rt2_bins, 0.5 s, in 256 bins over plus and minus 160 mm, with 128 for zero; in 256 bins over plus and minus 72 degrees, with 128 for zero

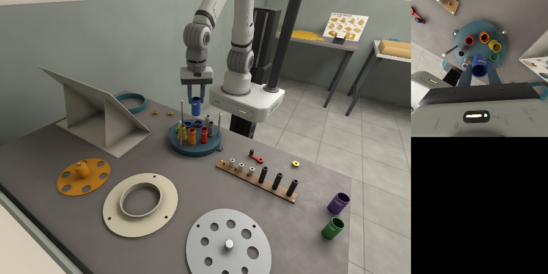R 453 33 203, 0 0 -100, 72 -69 0, 34. Base. Camera 989 458 578, -64 -44 -63, -60 80 5

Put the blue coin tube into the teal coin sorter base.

0 110 80 78 128 128 127 255 128 128 128
